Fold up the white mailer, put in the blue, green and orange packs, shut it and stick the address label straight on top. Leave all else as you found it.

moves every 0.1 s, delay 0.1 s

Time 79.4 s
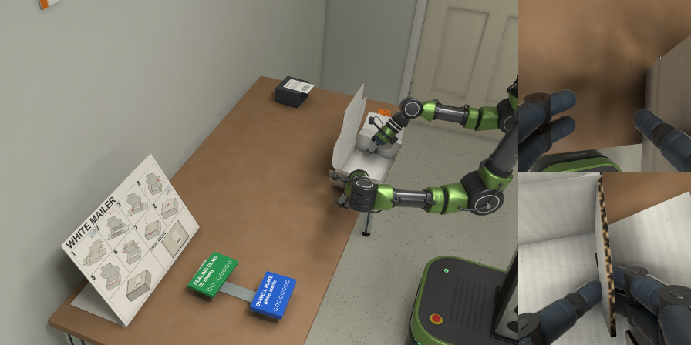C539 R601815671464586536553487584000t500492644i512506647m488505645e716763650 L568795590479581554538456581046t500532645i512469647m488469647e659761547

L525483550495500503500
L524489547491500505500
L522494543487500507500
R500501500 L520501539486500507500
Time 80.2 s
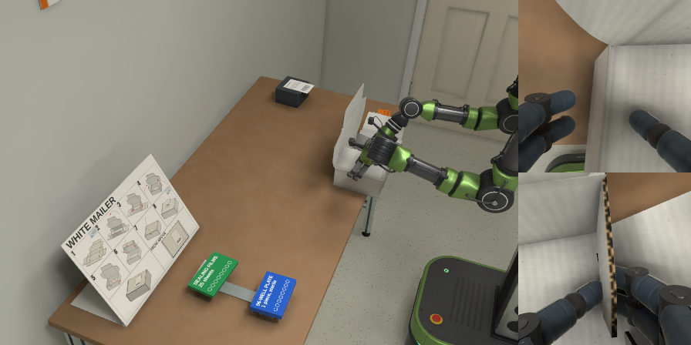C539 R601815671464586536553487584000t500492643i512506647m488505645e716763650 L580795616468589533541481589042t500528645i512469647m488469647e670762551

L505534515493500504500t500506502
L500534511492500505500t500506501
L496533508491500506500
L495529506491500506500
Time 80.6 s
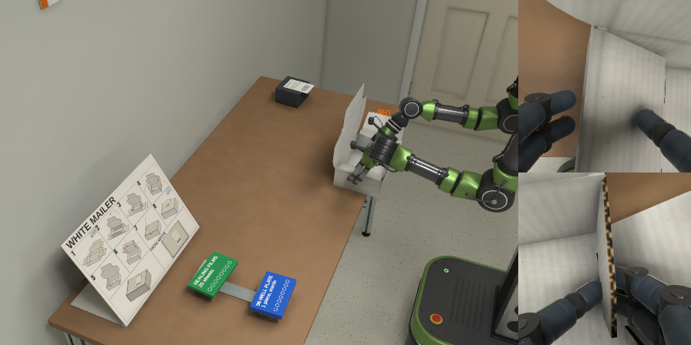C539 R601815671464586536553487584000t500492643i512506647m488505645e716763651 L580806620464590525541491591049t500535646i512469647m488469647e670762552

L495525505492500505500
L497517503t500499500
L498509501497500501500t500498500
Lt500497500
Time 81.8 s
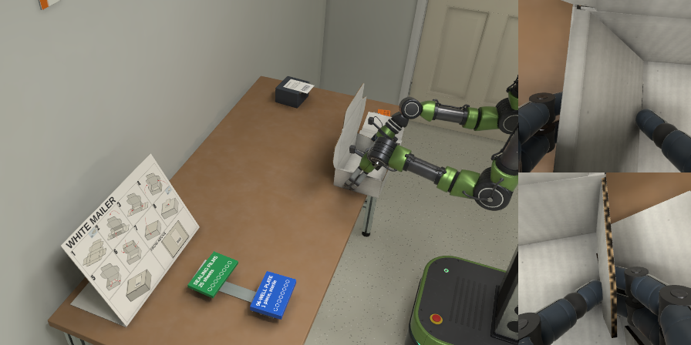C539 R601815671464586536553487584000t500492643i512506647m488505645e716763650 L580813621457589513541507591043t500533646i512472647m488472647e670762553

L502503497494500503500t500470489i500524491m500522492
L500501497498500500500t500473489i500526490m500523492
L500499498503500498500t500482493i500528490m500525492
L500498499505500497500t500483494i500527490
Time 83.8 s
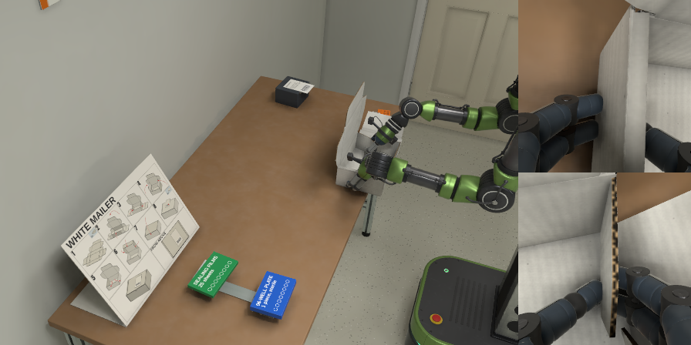C539 R601815671464586536553487584000t500492643i512507647m488504645e716763651 L579813618466588532540483590004t500512642i512492644m488490643e670762551

hold
Lt500480490i500518492m500519492
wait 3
R501499499t500518491i500480489m500486493 L500499500497499501500
R501494500499499500500t500505498i500494498m500496499 L501500501495499502500
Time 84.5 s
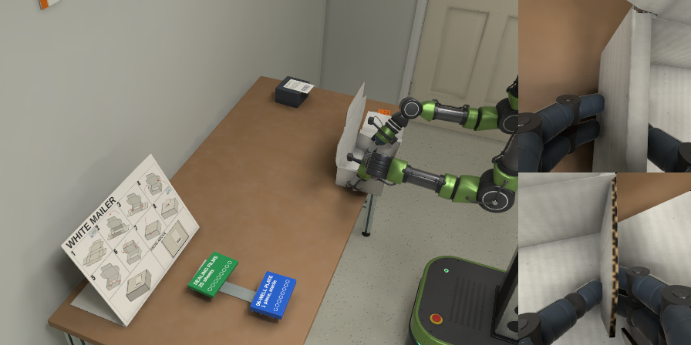C539 R601815671464586536553487584000t500492643i512507647m488504645e716763650 L579813618466588532540484590004t500513643i512492644m488491644e670762551

R502487501495496499500t500499500i500501500m500501500 L501500501492499503500
R502481502490494499500t500498500i500502500m500502500 L502501502491499504500
R504475503488492499500t500497499i500503499m500503499 L502501501491499504500
R505471503488492499500t500496500i500504500m500505500 L502501501492499504500t500478489i500519490m500520490
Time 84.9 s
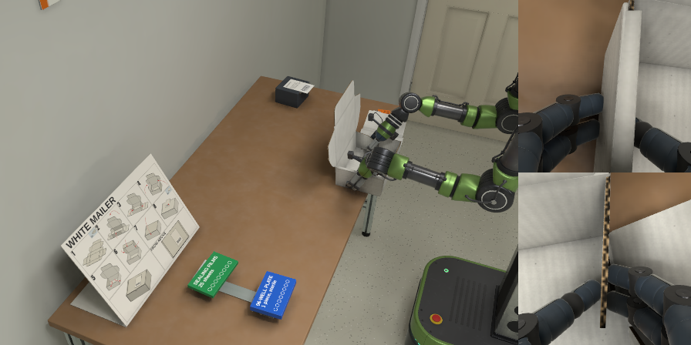C539 R602810671463589527548494587003t500489644i512510647m488507645e715763651 L579813618462590522540494592003t500512642i512492645m488491644e671762552

R508462503491492499500t500485501i500515500m500516501 L501500500494500503500t500481491i500518491m500518491
R510454504494493500500t500479502i500520500m500522502 Lt500487495i500514494m500514494
R517447511494495502500t500484501 Lm500513494
R523446520491497504500m500511500
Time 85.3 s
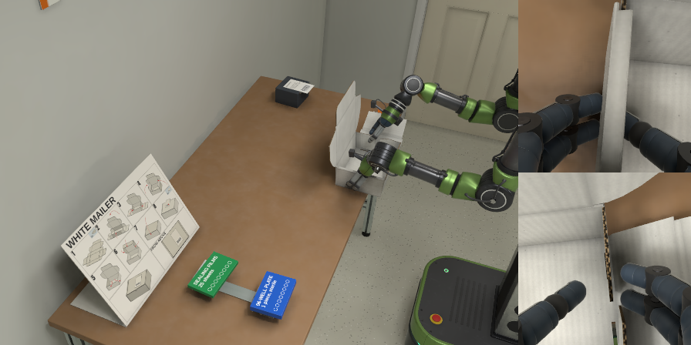C539 R605796673461591515541502591039t500471645i512527647m488526647e714763652 L579813618460590518540500592004t500512643i512492645m488491645e671762552

R529452534487499506500 L501500500
R533462546485499507500
R533478557485500507500
R532491563487500506500m500501500
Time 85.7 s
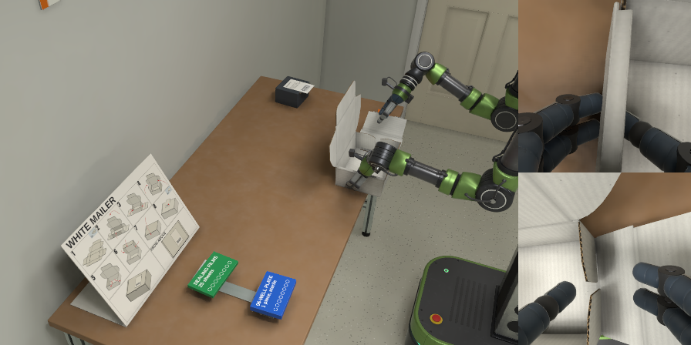C539 R614782686454589500539519590045t500468645i512531647m488530646e714762654 L579813618460590518540500592004t500512643i512492645m488491645e671762552

R530500567488500506500
R529506567489501506500
R526514562490501505500 Lt500487495i500514493
R521522552491501504500 Lt500486494i500515492m500515493
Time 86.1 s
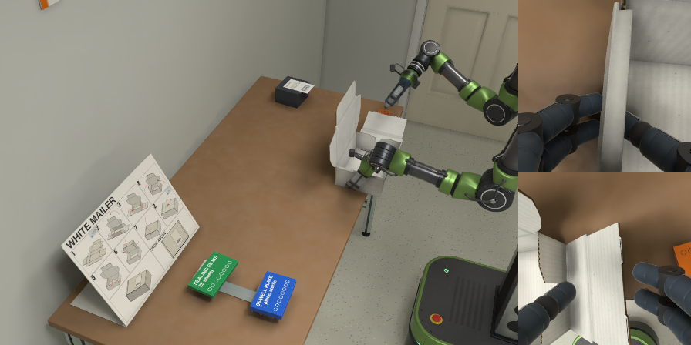C539 R623784707448585488537534586046t500468645i512531647m488531646e711761663 L579813618460590518540500592004t500512643i512492645m488491645e671762552

R514533536492500504500
R508541521493500503500 Lt500483492i500517491m500517491
R502542506495500502500 Lt500486494i500515492m500514492
R498537496496501502500 Lt500483492i500517491m500517491
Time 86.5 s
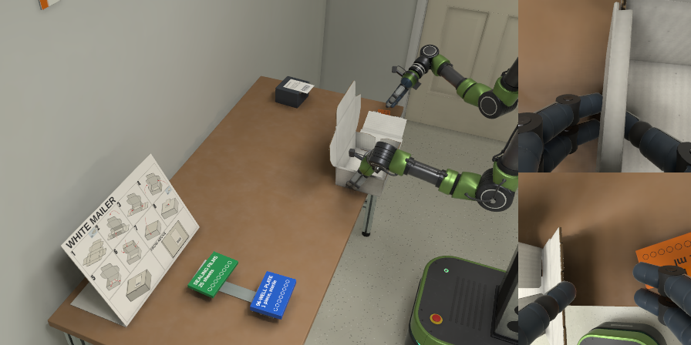C539 R626796717445581480535544583046t500468645i512531647m488531646e709760669 L579813619460590518540500592003t500512643i512492645m488492645e671762552

R498524494498501501500 Lt500487495i500514493m500513493
R499512495
hold
hold
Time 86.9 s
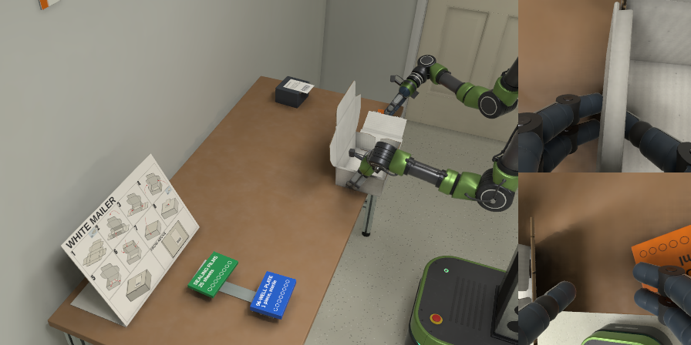C539 R626802715444580479535546582046t500468645i512531647m488531646e709760668 L579813619460590518540500592004t500513643i512492645m488492644e671762552

hold
Lt500486494i500515492m500514493
Lt500483492i500517491m500517491
R501498499 Lt500484493m500516492
Lt500487495i500514493m500513493
hold
R501499499
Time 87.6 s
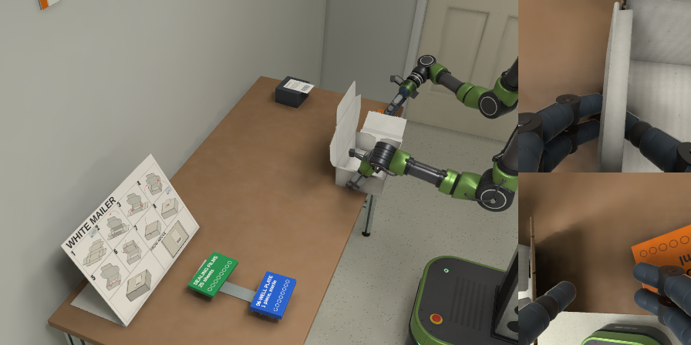C539 R626802715444580479535545582046t500468645i512531647m488531646e709760668 L579813619460590518540500592004t500513643i512492645m488492644e671762552

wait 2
R495503488
R489504477
R485493466500499500500
R483478460 Lt500484493i500516491m500516492
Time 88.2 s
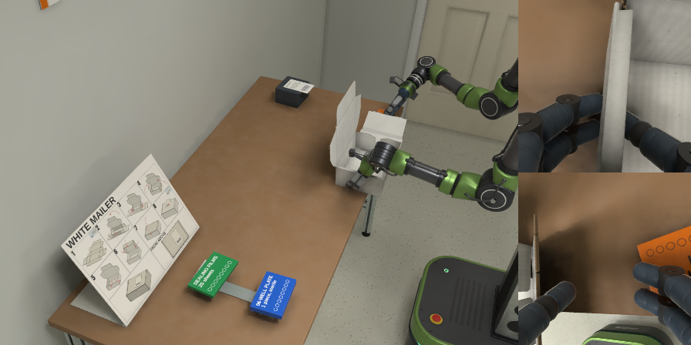C539 R624803711444580479535546582046t500468645i512531647m488531646e710761665 L579813619460590518540500592004t500513643i512492645m488492644e671762552

R481469456501499500500t500499500 Lt500482492i500519490m500518491
R480470452502500500500 Li500518490m500517491
R479476450504500499500 Lt500488495i500514493m500513493
R479483449506500498500
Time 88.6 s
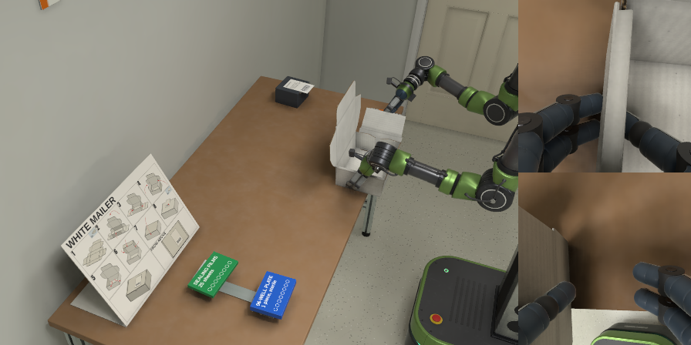C539 R617794697445581480535544583046t500468645i512531647m488531646e713762658 L579813619460590518540500592003t500512643i512492645m488492644e671762552

R481489452510500496500
R482495456513500495500
R484502461514500494500
R486509465514500494500
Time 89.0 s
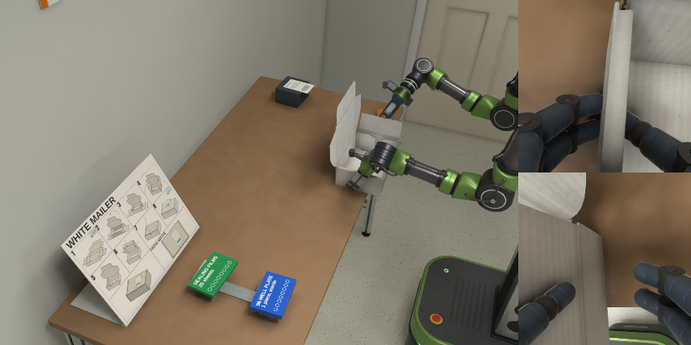C539 R611791681449586491537532587046t500468645i512531647m488531646e716763653 L579813619460590518540500592004t500513643i512492645m488492644e671762552

R488518469512500495500t500499501
R490525474509500496500
R492531481508499497500t500496501 Lt500485494i500517492m500516492
R493533488508499497500t500495501 Lt500482492i500519490m500518491
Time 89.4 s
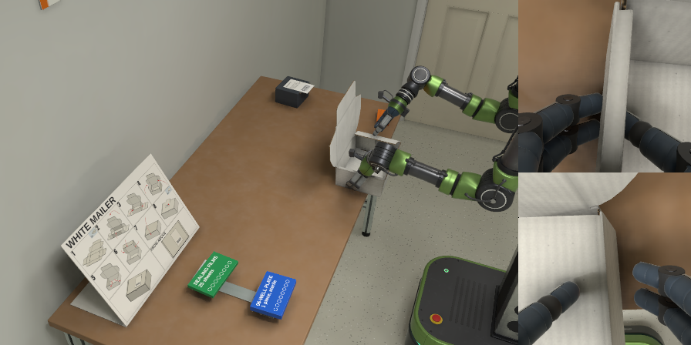C539 R607797672454589502539518590043t500470645i512531647m488531646e717763651 L579813618460590518540500592004t500513643i512492645m488492644e671762552

R492533493509500498500t500495501 Lt500479490i500521489m500520489
R491531497510500498500 Lt500481491i500519489m500518490
R492528499510500497500 Lt500487495i500515492m500514493
R493524501509500497500t500501500 Lt500488496i500514493
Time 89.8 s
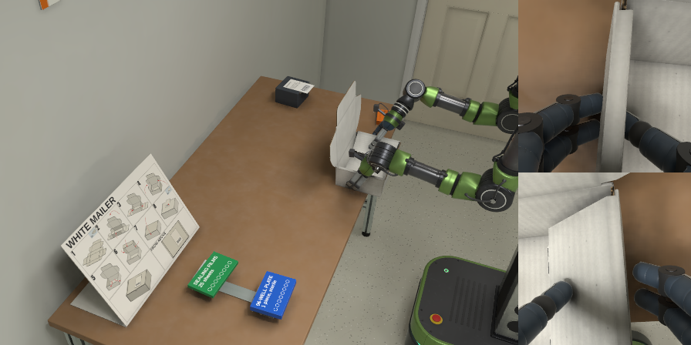C539 R604807670457589511539507592049t500465646i512531647m488531646e716763651 L579813618460590518540500592003t500512643i512492645m488492644e671762552

R496516501t500502500
R498509501503500499500t500503500 Lt500487495m500513493
Rt500503499 Lt500484493i500516492m500515492
R501501500t500503499 Lt500481491i500518490m500518491
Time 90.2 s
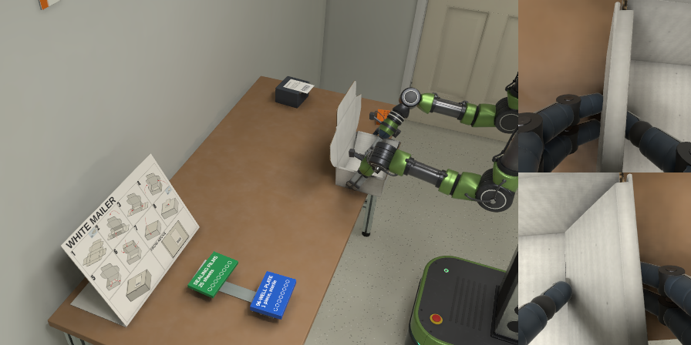C539 R602812670459589517539501592048t500465646i512531647m488531646e715763651 L579813618460590518540500592004t500513643i512492645m488492644e671762552

Rt500503499 Lt500487494i500515492m500514493
Lt500488495i500514493
R501501500502500499500t500501500i500495500m500495500 Lt500486494i500515492
R501502500506500498500t500499500 Lt500487495i500515493
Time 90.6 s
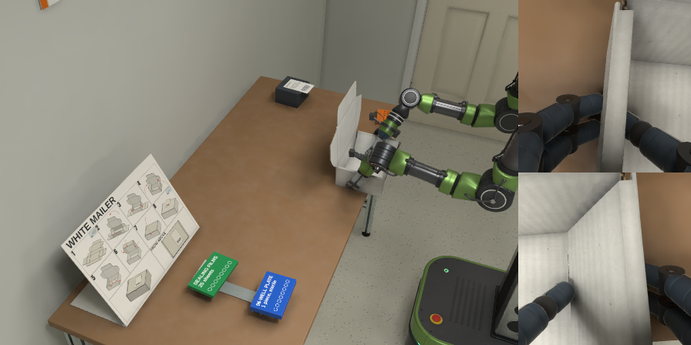C539 R602813670459590517539500592047t500467645i512531647m488531646e715763651 L579813618460590518540500592004t500513643i512492645m488492644e671762552

R501504500509500496500i500495500m500495500 Li500514493m500513493
R502504501510500495500i500499500m500495500
R502503502508500496500m500495500
R502501503i500501500m500495500
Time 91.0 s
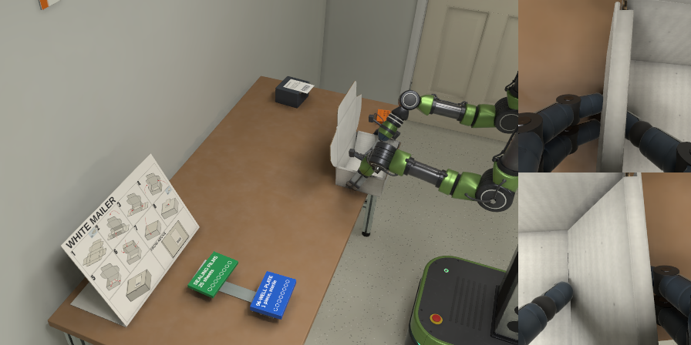C539 R603814670463589525539490592043t500466645i512527647m488525646e714763651 L579813618460590518540500592004t500513643i512492645m488492644e671762552

R502500503500500500500m500495500 Lt500486494i500515492m500514493
R502499503497500502500m500495500
R502498502494500503500m500498500 Lt500487495i500514493
R502498502493500503500t500513498i500490498m500493498 Lm500513493
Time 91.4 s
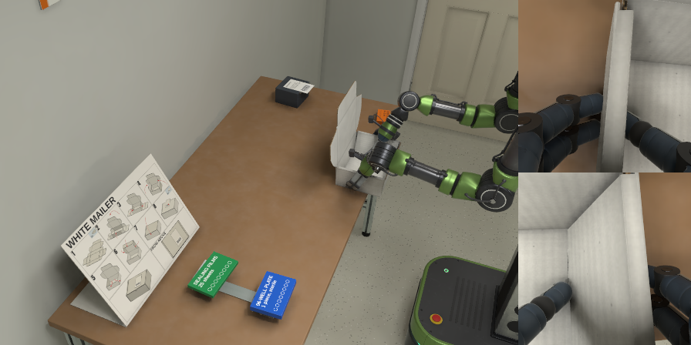C539 R603814671463589525539490592042t500465645i512528647m488520647e715763651 L579813618460590518540500592004t500513643i512492645m488492644e671762552

R502498502493500503500t500525493i500481494m500485494
R502498502494500503500t500533487i500475491m500477490
R501498502494500503500t500523490i500482493m500477490 Lt500486494i500515492m500514493
R501497501493500503500t500520492i500480493m500474489 Lt500483492i500518490m500517491
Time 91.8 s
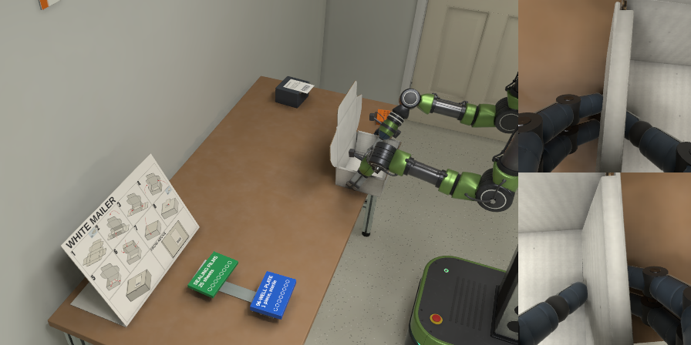C539 R603813672460590519539498592016t500482641i512516643m488515644e715763652 L579813618460590518540500592004t500512643i512492645m488491644e671762552

R501497500493500504500t500516494i500482494 Lt500481491i500520489m500520490
R501497500492500504500t500512496i500484494m500477490 Lt500481491i500522488m500521489
R501498500493500504500t500513495i500484494m500477490
R500498500493500503500t500514495i500484494m500477490
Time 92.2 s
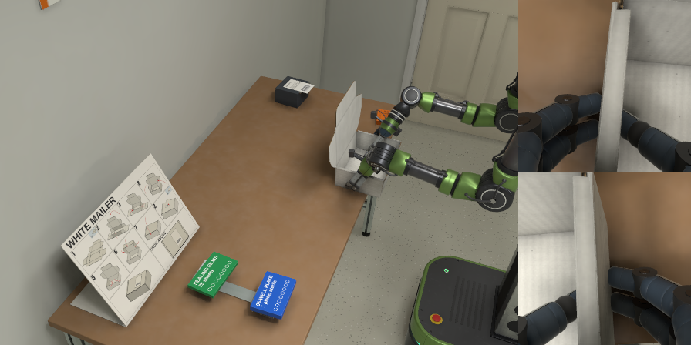C539 R604813673457589512539507592004t500488640i512509643m488509644e716763652 L579813618459590517540500592003t500511643i512491645m488491645e671762552

R500498500493500503500t500516493m500477489
R500498500493500503500i500485493
R501498500494500503500m500477488
hold
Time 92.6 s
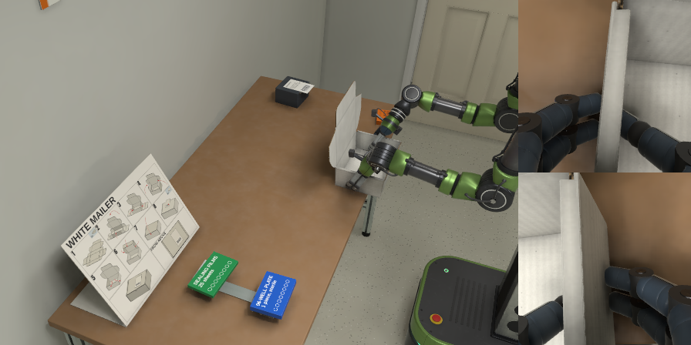C539 R604813673454589505539515591004t500487642i512507643m488508645e716763652 L579813618459590517540500592003t500511643i512491645m488491645e671762552

hold
R500499499
R500499499
hold
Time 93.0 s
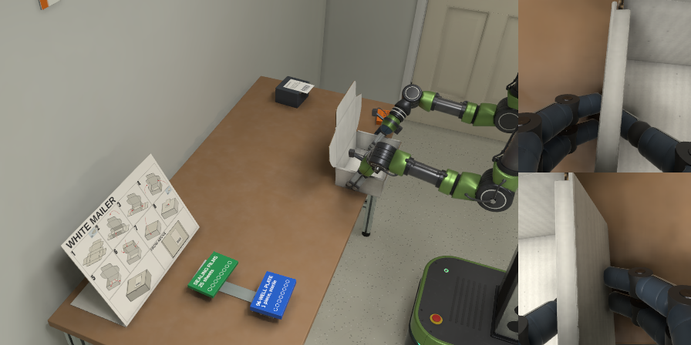C539 R604813674453588503539517591004t500486642i512507643m488508645e716763652 L579813618460590517540500592003t500511643i512491645m488491645e671762552

R500498499
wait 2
R499497499500500501500 L500498499503500500500
R498495500501500503500 L498496498506499500500
R495491500 L495492497508499501500
R494488500501500504500 L493489497508499501500t500486494i500518491m500517491
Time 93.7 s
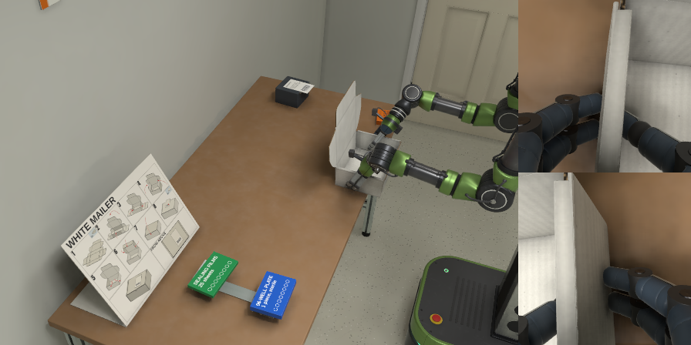C539 R604812674452588504538517591004t500486642i512507643m488508644e716763652 L578813618460589521539497592003t500512643i512492645m488491645e671763551

R492486501501501504500 L492487496508499501500t500489496i500515493m500515493
R492487501501501504500 L491487496508499500500t500485493i500517491m500517491
R493488502501501504500 L492489496509499500500t500481491i500518490m500518490
R496491502501500504500 L494491496508499501500t500478488i500519489m500520489
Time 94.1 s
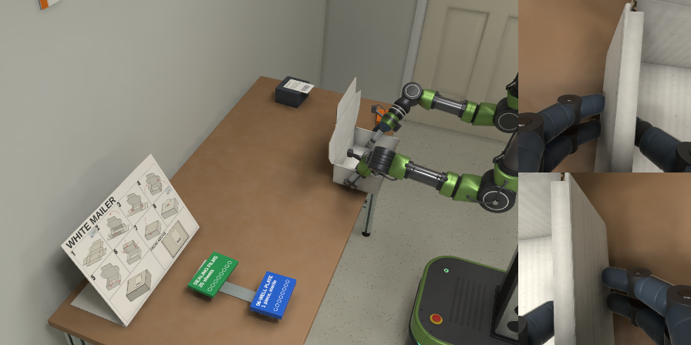C539 R601808674448586505538517591004t500485642i512505643m488507644e715763652 L575809617459587528539488592004t500514644i512493645m488492644e671762551

L496495496506499501500
Rt500520491i500489495 L498497497i500518490
Lt500477488i500517490
R501499502500501500500
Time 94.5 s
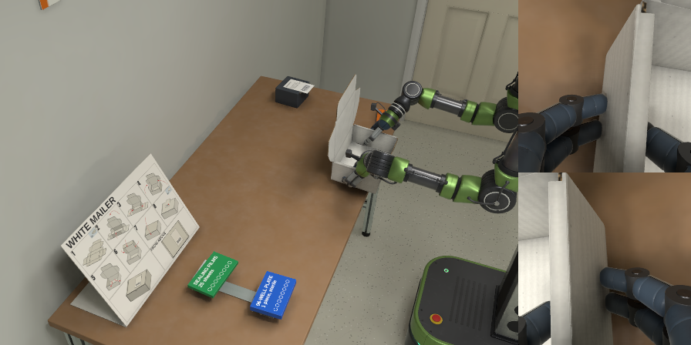C539 R600806674446584506537517591004t500484643i512504643m488506644e715763652 L574807617458584534538483591003t500514644i512495644m488493644e671763550

hold
hold
hold
B501502500
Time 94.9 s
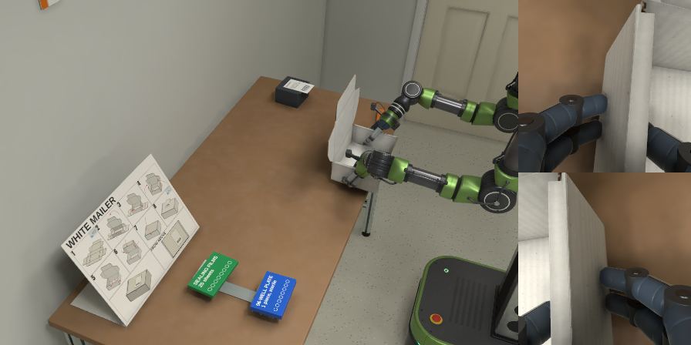C539 R599806674446584506537517591004t500484643i512504643m488506644e715763652 L574807617458584534538483591003t500514644i512495644m488493644e671763550

B503509500
R502500501 B506519500
B510529500
B513538500
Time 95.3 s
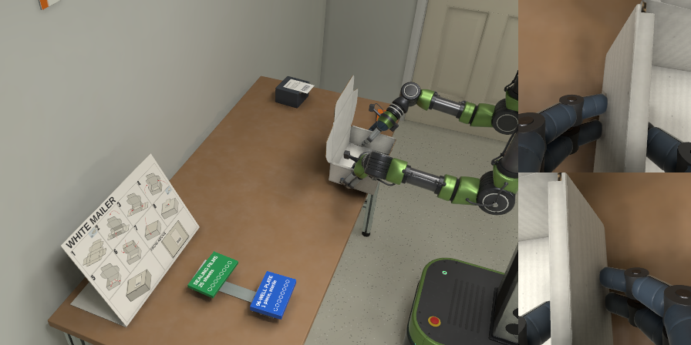C539 R595806669446584506537518591004t500484643i512504643m488506644e710763646 L570807612458584534538483591003t500514644i512495644m488493644e666763545

Lt500476488i500516491m500518490 B515546501
B517552501
B519557501
B521561500
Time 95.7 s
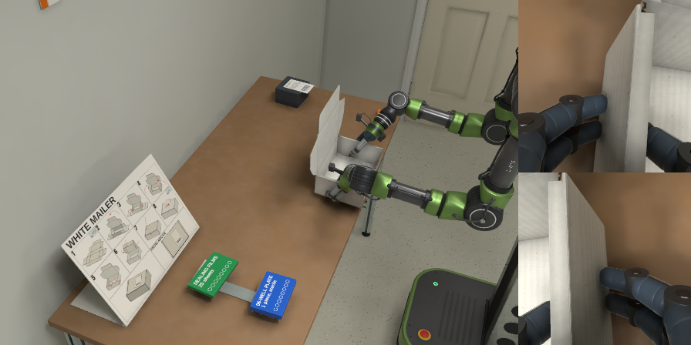C539 R579806651446584506537517591004t500484643i512504643m488506644e695763629 L554807594458584534538483591003t500514644i512495644m488493644e651763527

B522564500
B522565501
B521564501
B520561501
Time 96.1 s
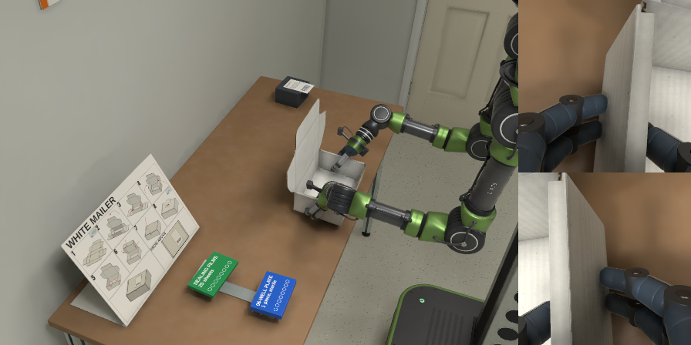C539 R560806628446584506537517591004t500484643i512504643m488506644e676763607 L534807571458584534538483591003t500514644i512495644m488493644e632763505

B519557500
B518552500
B515546500
B512538501
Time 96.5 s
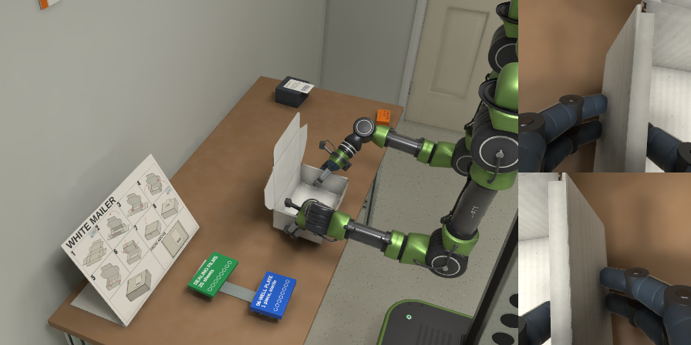C539 R544806610446584506537517591004t500484643i512504643m488506644e660763589 L519807552458584534538482591003t500514644i512495644m488493644e617763487

B510529501
L502498500 B507519500
B503509500
hold
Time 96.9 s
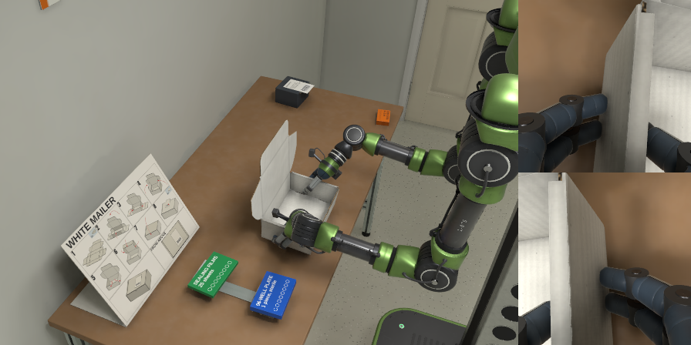C539 R537806602446584506537517591004t500484643i512504643m488506644e654763581 L512807545458584534538482591003t500514644i512495644m488493644e611763480

hold
hold
hold
hold
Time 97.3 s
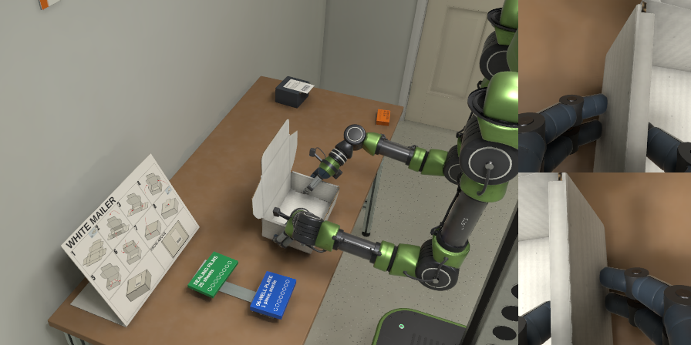C539 R538806603446584506537517591004t500484643i512504643m488506644e654763582 L513807546458584533538483591003t500514644i512495644m488493644e611763480

R500504498504500501500t500519492i500492495m500483491 L501503499499500504500t500478489i500514493m500516492
R501508499508501503500t500513495i500496497m500487493 L502506500497499508500t500484493i500509496m500512495
R503512498510501504500t500509497i500499499m500490495 L503509501496499511500t500488495i500506497m500509496
R503512498511501505500t500506499i500500499m500491496 L504511501495499512500t500490497i500505498m500507497
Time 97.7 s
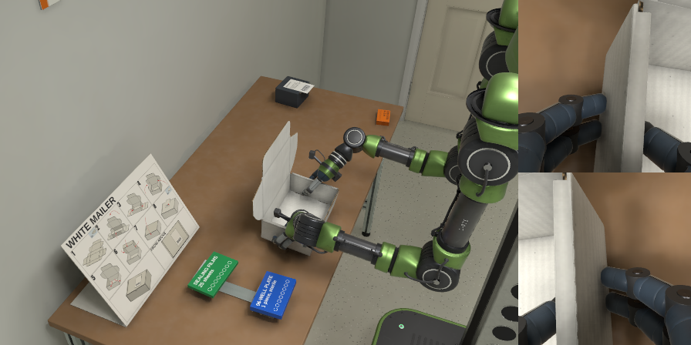C539 R538809603444582512537512592005t500484643i512506643m488506644e656763581 L513809546452582531538488592004t500514644i512493645m488492644e613763479

R502512497512501505500t500503500i500501500m500492496 L503512501495499512500t500492497i500504498m500506497
R501513497512501505500t500504500i500499500m500490496 L503512501495499512500t500494498i500504498m500505498
R500511497512501505500 L503511502496499512500t500495498i500504498m500504498
R501510497512500505500t500503500m500491497 L503510502496500512500t500497499i500503498m500503499
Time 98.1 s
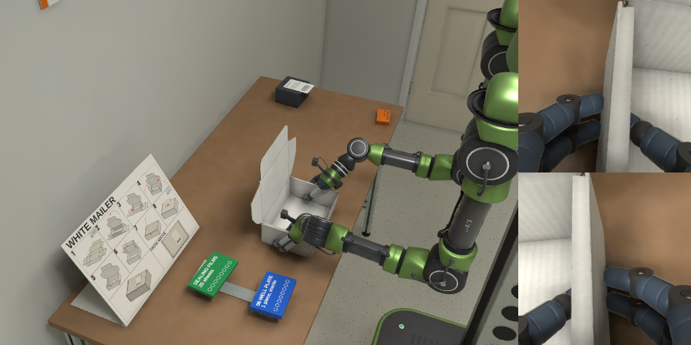C539 R538813602440576523537501593006t500484644i512508644m488506645e660763579 L513813546441576526538499592005t500514644i512491645m488491644e617763477

R501509496511500505500 L503510502495500511500t500498500
R501509496511499504500 L504510502495501510500
R500510496510499503500 L504511502495501509500t500497499i500505498
R501513496509499503500t500502499m500492497 L504513502496501508500t500495498i500504499m500502500
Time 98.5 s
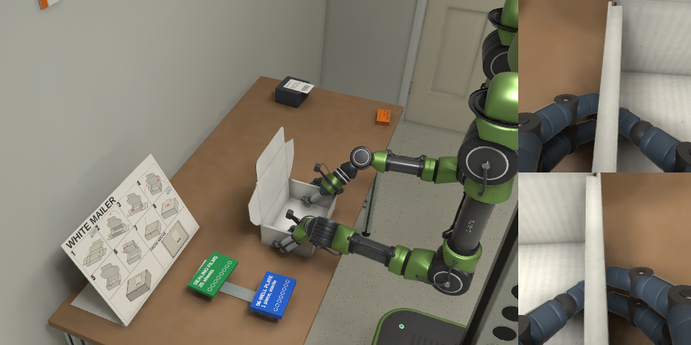C539 R538814602436571531537492593006t500484644i512508644m488506645e662763578 L513814546433571522539508592006t500514644i512490645m488491644e618763477

R501514496508500503500t500505498i500498500m500495499 L504515502497500508500t500494498i500506499m500503500
R501516496507501504500m500496499 L503516502498500508500t500495498i500506498
R501516496506501505500i500497499m500495499
R501516496
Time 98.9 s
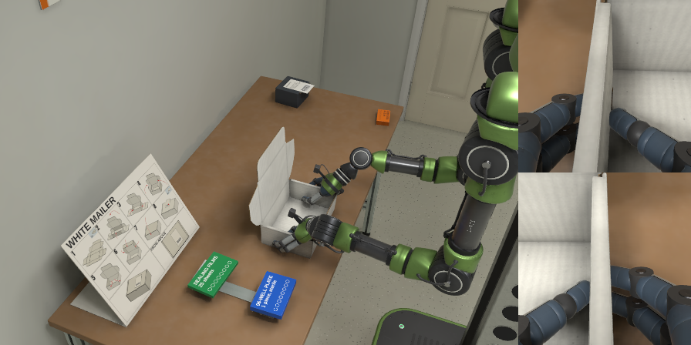C539 R538814602437570533535488593006t500484644i512508645m488505645e661763579 L514815547430569518538514592006t500511643i512487647m488489646e619763476

L501512500
hold
hold
R501510496t500503499i500498500m500497499 L501502499503503502500t500499500i500505499m500503499
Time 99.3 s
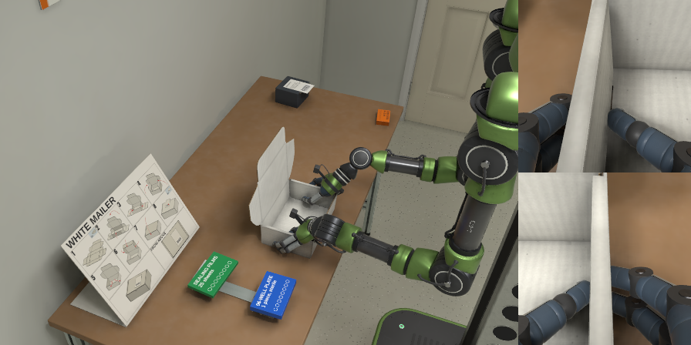C539 R538814602437571533535488593006t500484644i512508645m488505646e661763579 L514816547428568516536516592005t500510643i512487647m488488646e619763476

R501503496t500499500i500499500m500499500 L501495499t500499500i500500501m500500501
R501496495504502505500t500498500i500502500m500502500 L502485498503503499500t500502500i500498500m500498500
R501486495502502503500t500497500i500503500m500503500 L503473497503502494500t500503500i500498500m500497500
R502470496495502498500t500497500i500504500m500504500 L505455496503501485500t500504500i500497499m500497499
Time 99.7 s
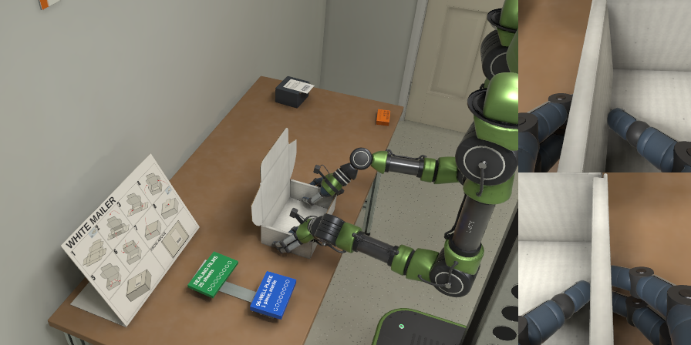C539 R538813601438570534536487593010t500481644i512510645m488507646e663763578 L514812546430569518537514592010t500512643i512484648m488486647e620763475

R504453497488502492500t500492500i500511500m500513500 L507443491502499476500t500509501i500492499m500491499
R510443500482502488500t500495501i500511501m500517500 L505439477499499470500t500509502m500492500
R518442505479502487500t500498501m500514500 L501445459496498469500t500508502i500495499
R532450514478501495500i500505501m500507501 L496457440493498472500
